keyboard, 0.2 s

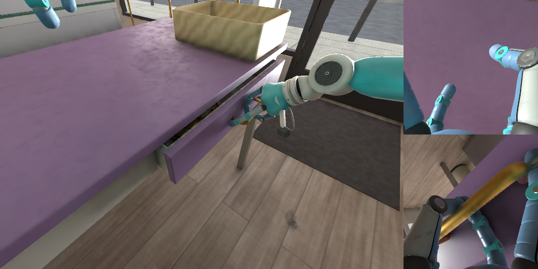R 128 303 400, -56 70 44, -54 -72 45, 0, tips 0 -9 122, 76 0 121, 0 -2 117, -75 0 122. L -161 37 240, 0 100 1, 26 1 -97, 60, tips 0 37 123, 96 0 108, 0 -37 123, -93 0 111. Base. Head 8 45. Camera 1020, 0 71 71, 100 0 0

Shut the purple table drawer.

R> a7 w6 i1 j1 L> x1
